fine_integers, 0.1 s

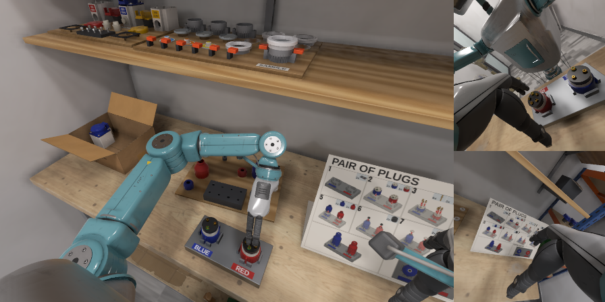R 491 -75 342, 9 11 -99, 99 6 10, 96, tips 15 -12 123, 21 106 124, 4 106 125. L 448 207 129, 0 0 -100, 73 68 0, 96, tips 15 12 123, 21 -105 124, 4 -104 125. Base. Camera 202 -31 668, 42 64 -65, 84 -55 0
49128,-7482,34194,-21307,-22789,-2265,9600,1502,-1202,12308,2121,10562,12425,404,10632,12533,44812,20675,12932,-12520,-28784,-8,9600,1471,1169,12315,2116,-10537,12429,433,-10424,12520,0,0,0

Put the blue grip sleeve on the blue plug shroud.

49127,-7482,34193,-21307,-22789,-2265,9600,1500,-1198,12308,2123,10560,12426,403,10630,12534,44937,20861,13079,-12330,-28865,-7,9600,1474,925,12370,2112,-10104,12472,434,-10192,12521,10,-15,4
